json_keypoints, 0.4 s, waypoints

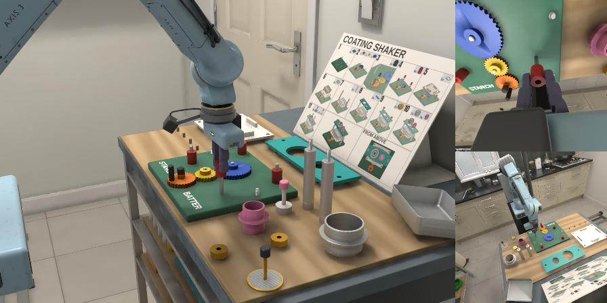R 557 -11 958, -1 0 -100, 0 -100 0, 20. Camera 201 -891 1367, 36 85 -38, 92 -40 -2
{"arm": {"points": [558.4, -11.1, 1078.4, 557.0, 9.0, 958.5, 556.9, -31.2, 958.4]}}

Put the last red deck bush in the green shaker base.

{"arm": {"points": [557.9, -11.0, 1053.4, 556.5, -0.8, 933.4, 556.5, -20.8, 933.4]}}
